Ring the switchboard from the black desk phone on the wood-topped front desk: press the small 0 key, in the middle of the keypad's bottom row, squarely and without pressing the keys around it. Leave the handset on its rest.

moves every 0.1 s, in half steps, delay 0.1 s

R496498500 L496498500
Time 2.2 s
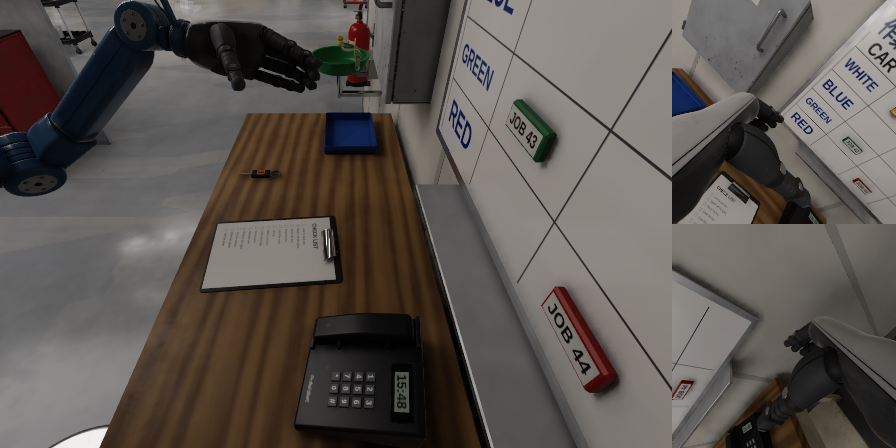C543 R511594204545525585577538448136t521485675i530648677m506649678r482650673l460647646e356612157 L478552404565525428427493432136t521515675i530352677m506351678r482350673l460353646e329604408

Lt510495502i500495498m500499500
Lt552463501i502479490m500487498r500495499l500499499
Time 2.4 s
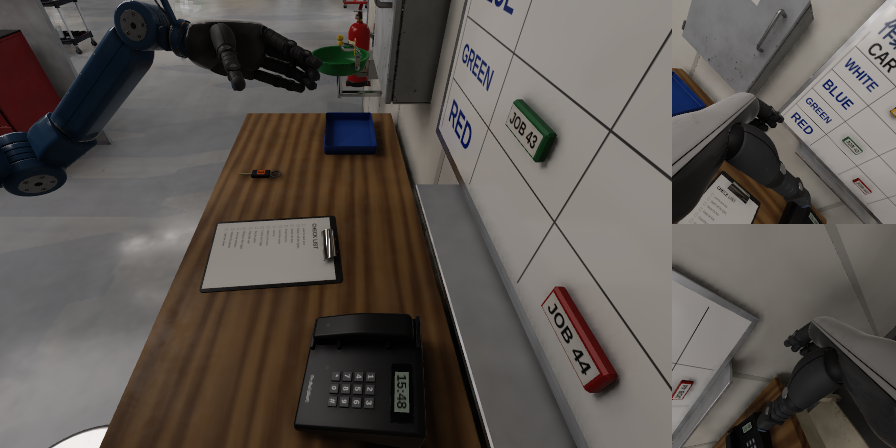C543 R511594204545525585577538448136t521485675i530648677m506649678r482650673l460647646e356612157 L478552404565526428427493432136t524515676i530351677m506351678r482350673l460353646e329604408

R498496498 Lt581420481i505460476m500467494r498483494l496494496
Lt567387452i507453466m500452483r495459479l491485490
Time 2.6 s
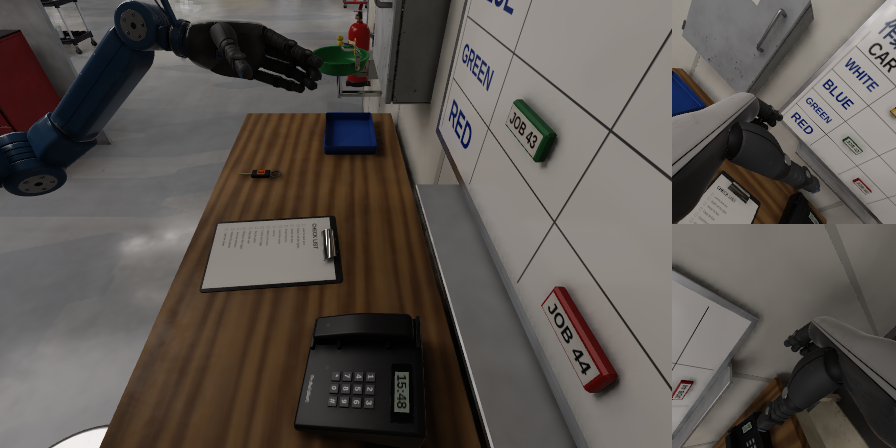C543 R511594204545525585577538448136t521485675i530648677m506649678r482650673l460647646e356612157 L478552404565526428427493432122t579477674i532333668m506334676r482343671l460354646e329604408

Lt510382435i506467474m501451472r494455472l485474478
Lt473418450m501476483r496475482l487478479
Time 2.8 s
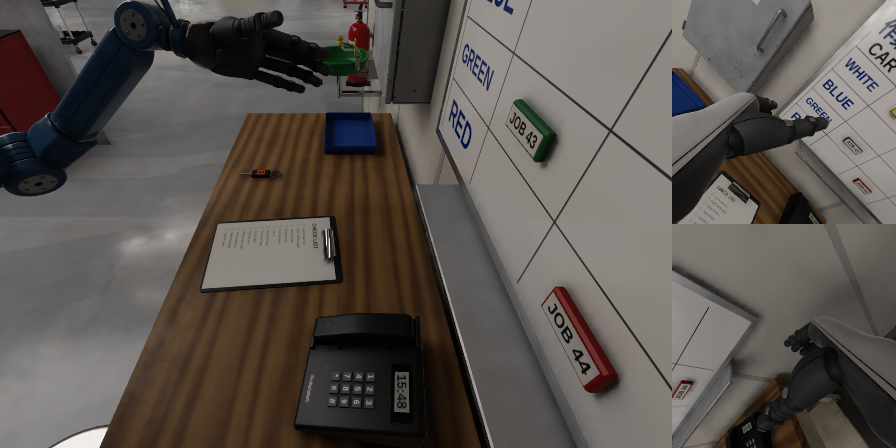C543 R511594204545525585577538448136t521485675i530648677m506649678r482650673l460647646e356612157 L478552404565526428427493432070t612392629i536305648m506297660r477308652l451340637e329604408

L496498499t473463479i501494493m500487487r498488488l493489488
Lt488491496i498500500m500496495r499493492l497495494
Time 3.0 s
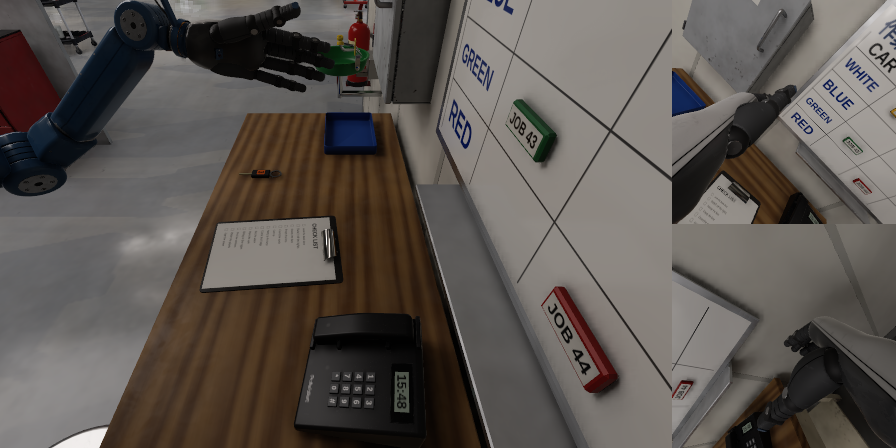C543 R511594204545525585577538448136t521485675i530648677m506649678r482650673l460647646e356612157 L478552404565526428427493432040t585357608i538301644m506289651r476300645l445331628e329604408

Lt498512509i490532525m499532521r500510508l499501500
Lt491531517i487579537m499602526r503576530l503531517
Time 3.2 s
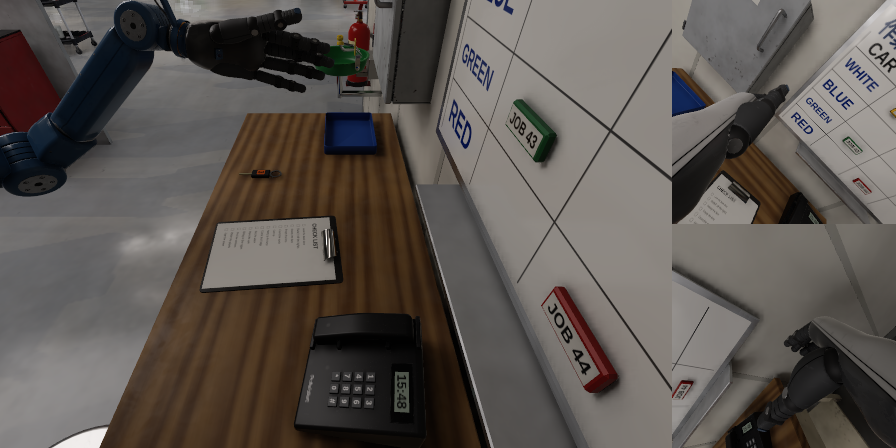C543 R511594204545525585577538448136t521485675i530648677m506649678r482650673l460647646e356612157 L478552404565526428427493432035t582358612i533310653m506295656r475299643l445332629e329604408

Lt477549514i490607528m502639477r508632498l515588510
Lt460559500i497584507m504602433r510619439l522605466
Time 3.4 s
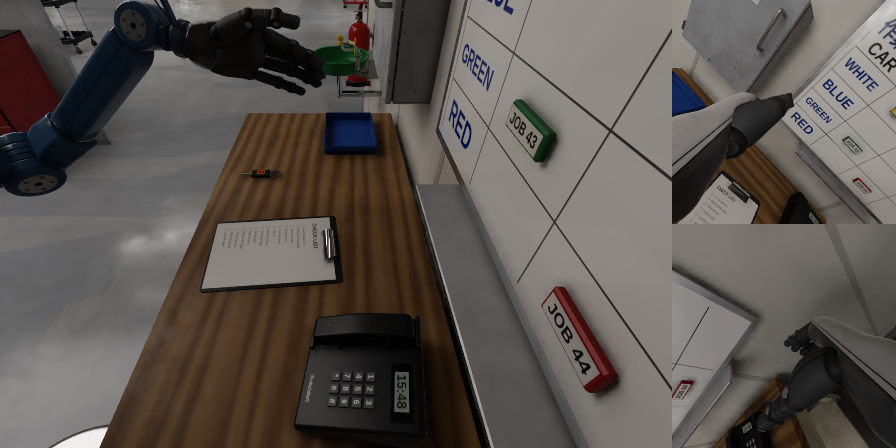C543 R511594204545525585577538448136t521485675i530648677m506649678r482650673l460647646e356612157 L478552403565526428427493432000t571386625i523381683m505397669r479385668l453376649e329604408

Lt462547490i500543497m504541442r507559428l515568438
Lt475529491i500513497m501507477l511520456
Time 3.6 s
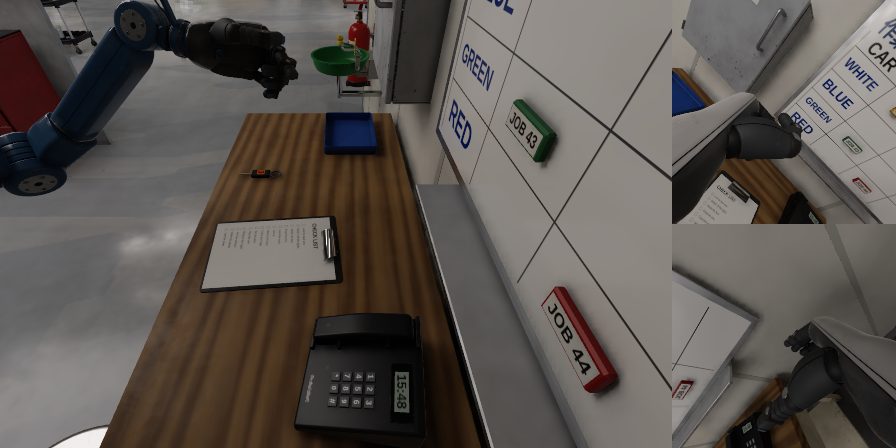C543 R511594204545525585577538448136t521485675i530648677m506649678r482650673l460647646e356612157 L478552403565526428427493432000t543424620i523421680m509437614r486443606l465444604e329604408

Lt490510495i500506499m500502491r500500489
Lt495506498i501505499m500501497r500500496l501500494
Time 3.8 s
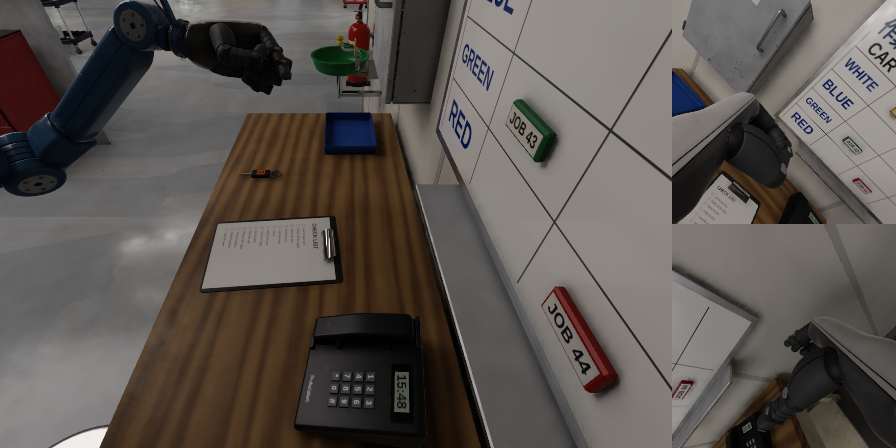C543 R511594204545525585577538448136t521485675i530648677m506649678r482650673l460647646e356612157 L478552404565526428427493432000t533434615i523424679m509438609r486443596l468445590e329604408

L499500492502502500500m500500497
L499506478508502499500i501506498r500500499
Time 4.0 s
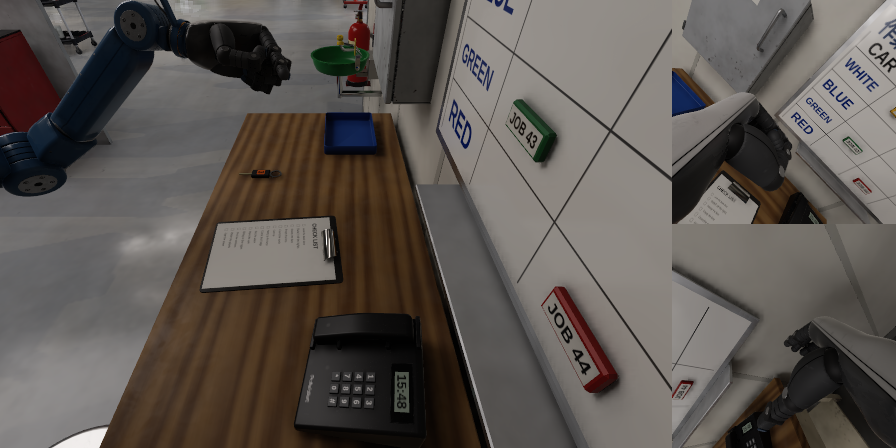C543 R511594204545525585577538448136t521485675i530648677m506649678r482650673l460647646e356612157 L478552403565526428427494432000t531436614i524427678m509439607r486443594l468445586e329604408

L502516453516504496500
L505528429524508495500m500500499
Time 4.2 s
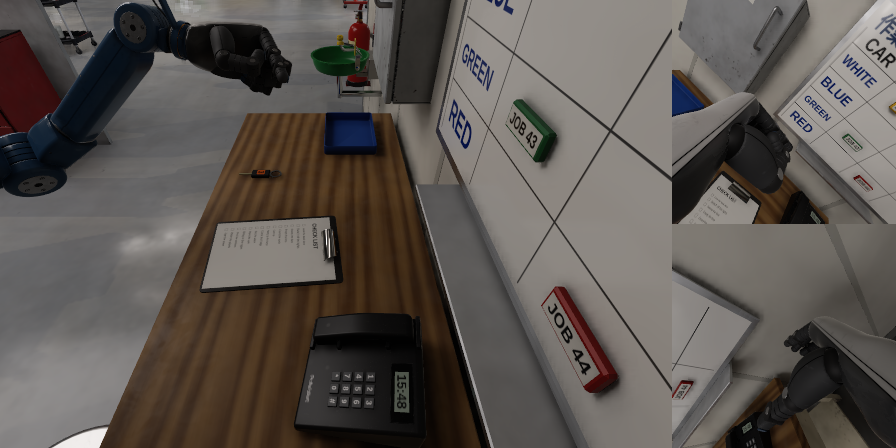C543 R511594204545525585577538448136t521485675i530648677m506649678r482650673l460647646e356612157 L478554399564529429426498433000t530437614i524432677m509438606r486443594l469445585e329605407

L509534410528510495500
L510538400532510494500i500501500
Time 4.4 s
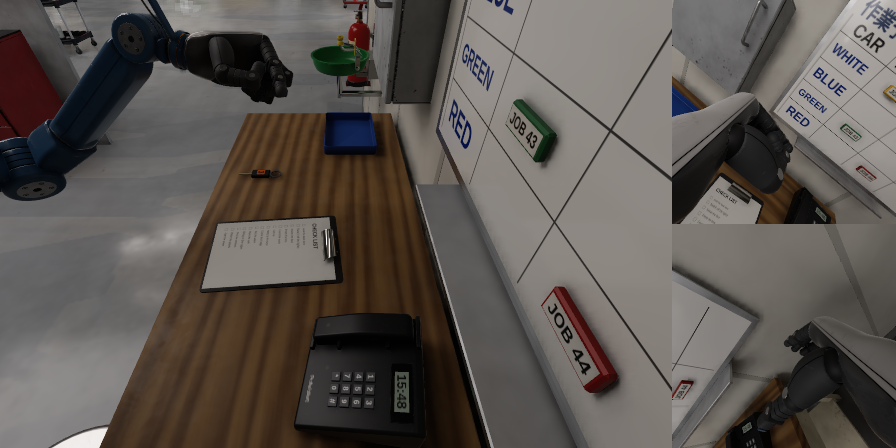C543 R511594204545525585577538448136t521485675i530648677m506649678r482650673l460647646e356612157 L480558390562535430424506436000t530437614i525432677m509438606r486443594l469445585e329607405

L509542396536512496500
L509544394536512496500i500500501
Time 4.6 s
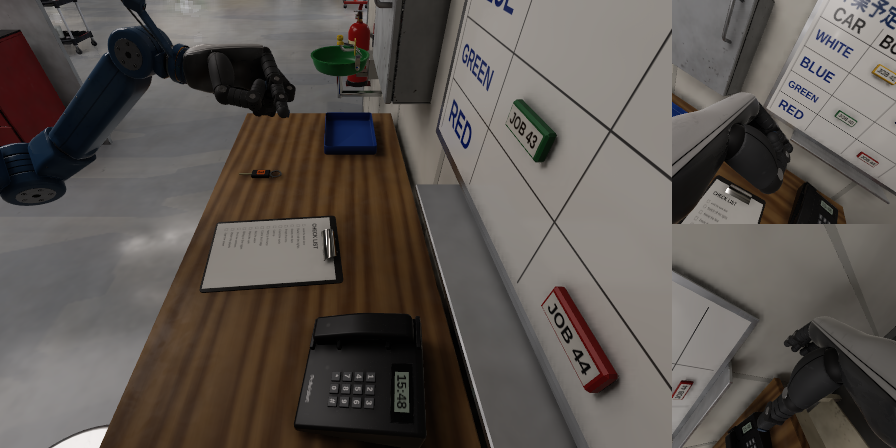C543 R511594203545525585577538448136t521485675i530648677m506649678r482650673l460647646e356612157 L481563379560543433421515440000t530437614i524433677m509438606r486443594l469445585e330609403

L509542394535512494500i500499500
L511544394533512494500
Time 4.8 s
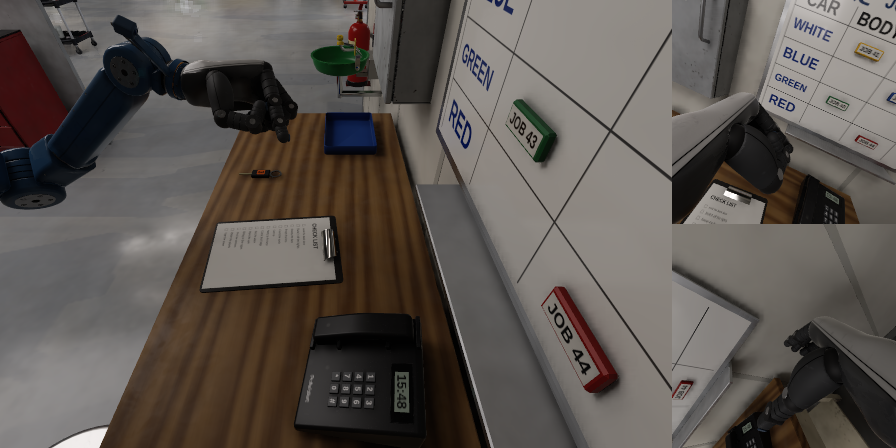C543 R511594204545525585577538448136t521485675i530648677m506649678r482650673l460647646e356612157 L482568368558551436419524446000t530438614i525435676m509438605r486443594l469445585e331610401

L511544394533512494500i499498501
L511546394534512496500
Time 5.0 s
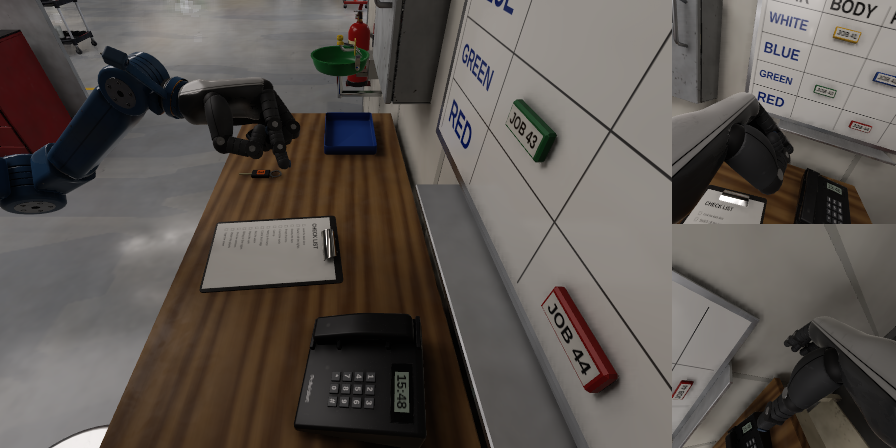C543 R511594204545525585577538448136t521485675i530648677m506649678r482650673l460647646e356612157 L484574357557557441418532453000t530438614i525435676m509438605r486443594l469445585e334612398

L509548394536512496500i500497501
L509548396535512494500
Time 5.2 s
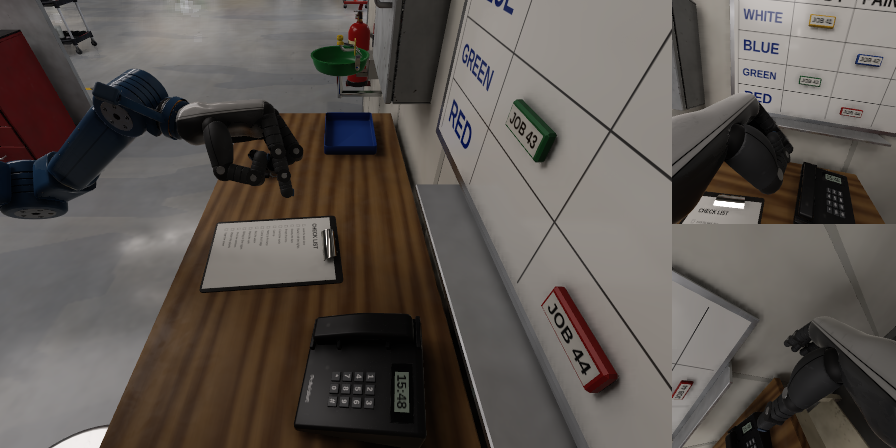C543 R511594204545525585577538448136t521485675i530648677m506649678r482650673l460647646e356612157 L485579346555564446417539461000t530438614i525433677m509438605r486443594l469445585e336613395

L511550398533512494500
L511552398533512494500
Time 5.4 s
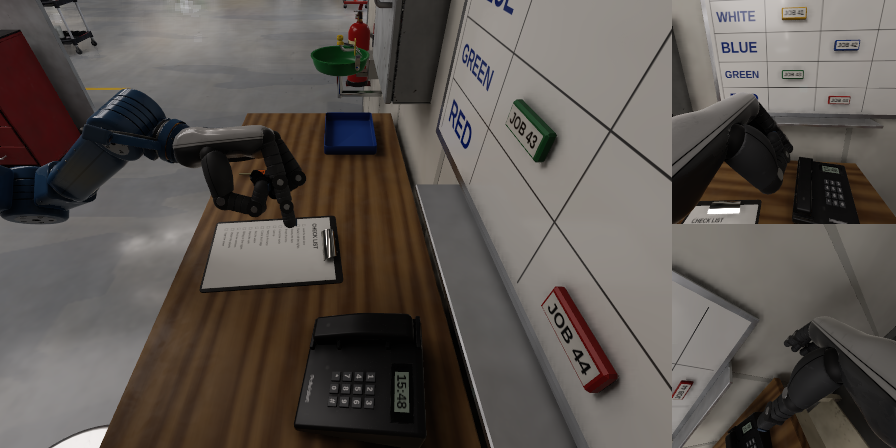C543 R511594204545525585577538448136t521485675i530648677m506649678r482650673l460647646e356612157 L486585336554569452416546470000t530438614i525432677m509438605r486443594l469445585e339615391

L514556400534512496500
L514560402534512496500
